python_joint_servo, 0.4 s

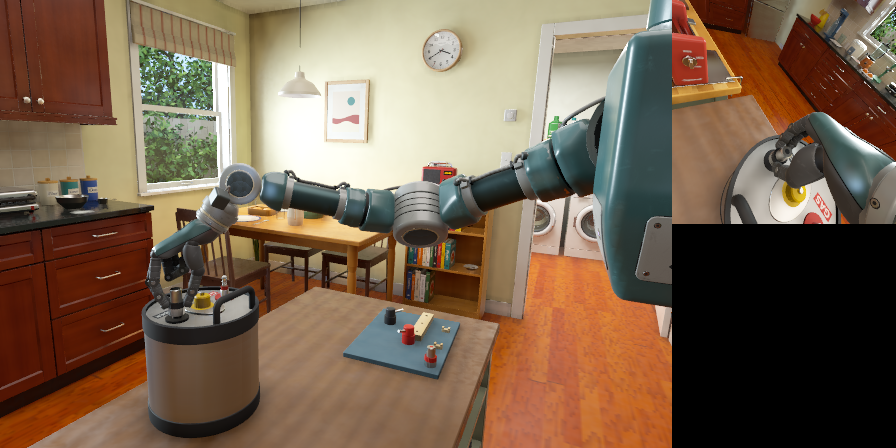R joints 63 12 -52 62 56 -64 5, 696 45 1045, -8 12 -99, 84 55 0, 18, tips 15 29 124, 23 62 125, 6 62 125, -10 43 56, -22 42 51. Torso joints 827. Base. Camera 147 521 1310, 46 -87 -19, -88 -47 2
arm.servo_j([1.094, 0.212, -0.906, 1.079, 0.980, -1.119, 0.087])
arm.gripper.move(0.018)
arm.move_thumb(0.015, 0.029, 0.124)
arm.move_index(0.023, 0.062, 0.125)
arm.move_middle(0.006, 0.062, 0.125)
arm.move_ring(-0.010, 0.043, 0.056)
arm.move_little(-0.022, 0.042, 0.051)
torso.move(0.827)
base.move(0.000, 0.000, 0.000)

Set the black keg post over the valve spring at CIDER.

arm.servo_j([1.045, 0.147, -0.956, 1.241, 0.404, -1.366, 1.052])
arm.gripper.move(0.003)
arm.move_thumb(0.015, 0.044, 0.120)
arm.move_index(0.022, 0.055, 0.123)
arm.move_middle(0.006, 0.055, 0.123)
arm.move_little(-0.022, 0.042, 0.050)
base.move(0.000, 0.000, -0.001)
